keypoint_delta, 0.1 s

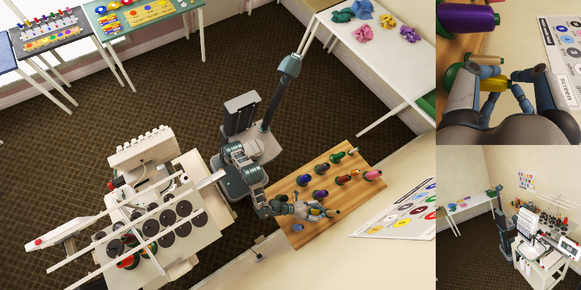R 578 1204 95, 100 4 -9, -3 -71 -71, 35, tips 0 -33 157, 19 0 152, 0 21 152, -36 0 157. Base. Camera 1338, 1 93 38, 100 -1 0

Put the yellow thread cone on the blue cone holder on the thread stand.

R500465500499490489500511510t500512496i499500499m500498499r519500493 B500500500
